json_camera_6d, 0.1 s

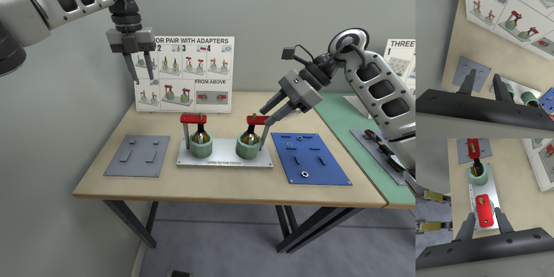R 165 -63 451, -59 58 56, 1 -69 72, 44. L -202 -197 504, 0 72 69, 99 -10 10, 39. Base. Head 8 44. Camera 421, 0 -72 -70
{"right": {"position": [0.165, -0.063, 0.451], "rotation": [-0.807, -0.434, -0.401, 0.012, -0.690, 0.724], "gripper": 0.044}, "left": {"position": [-0.202, -0.197, 0.504], "rotation": [-0.145, -0.686, 0.713, 0.989, -0.102, 0.103], "gripper": 0.039}, "base": [0.000, 0.000, 0.000], "head": [0.145, 0.769]}

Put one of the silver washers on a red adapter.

{"right": {"position": [0.179, -0.080, 0.438], "rotation": [-0.822, -0.476, -0.314, 0.091, -0.653, 0.752], "gripper": 0.044}, "left": {"position": [-0.202, -0.197, 0.504], "rotation": [-0.145, -0.686, 0.713, 0.989, -0.102, 0.103], "gripper": 0.039}, "base": [0.000, 0.000, 0.000], "head": [0.142, 0.768]}
